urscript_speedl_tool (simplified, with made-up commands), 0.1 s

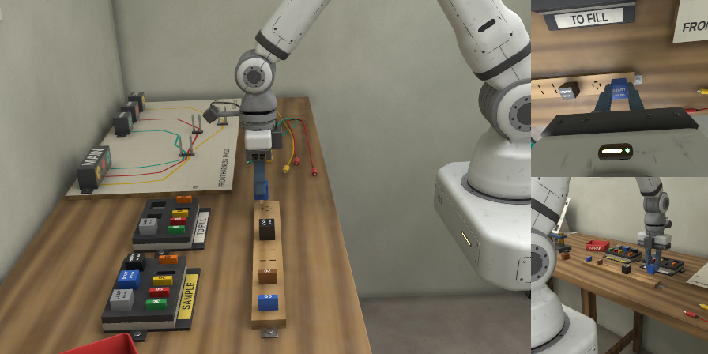R -30 488 1062, -1 100 0, -1 0 100, 27. Camera 558, -2 41 91, 100 4 0

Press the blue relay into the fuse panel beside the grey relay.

speedl(in_tool([0.214, -0.040, -0.051, 0.00, 0.00, 0.00]), a=5)
rq_move(254)
